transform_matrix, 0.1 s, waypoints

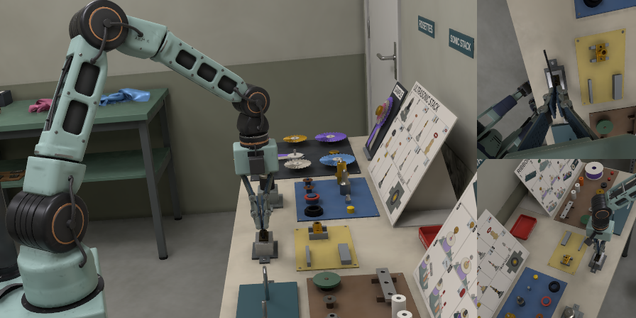R 469 162 82, 0 0 -100, 97 -25 0, 3. Base. Camera 131 -1048 646, 23 92 -31, 96 -27 -10
matrix: 0.251 0.968 -0.003 0.469 0.968 -0.251 -0.001 0.162 -0.001 -0.003 -1.000 0.082; gripper: 0.003
base: 0.000 0.000 0.000

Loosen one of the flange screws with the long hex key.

matrix: -0.279 0.960 -0.006 0.467 0.960 0.280 0.003 0.161 0.005 -0.005 -1.000 0.080; gripper: 0.000
